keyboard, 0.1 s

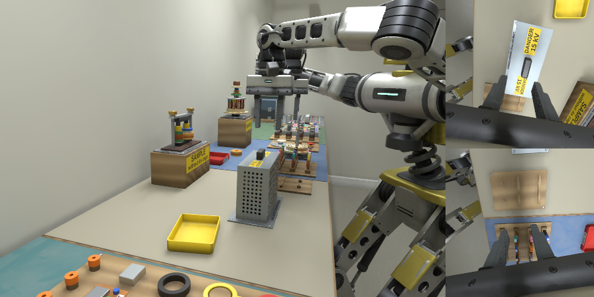R 222 106 983, 0 100 -1, -99 0 13, 36. L 119 102 750, 0 100 0, -94 0 33, 42. Base. Camera 335, 0 22 98, 100 -2 0

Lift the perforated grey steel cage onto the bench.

L> a1 f1
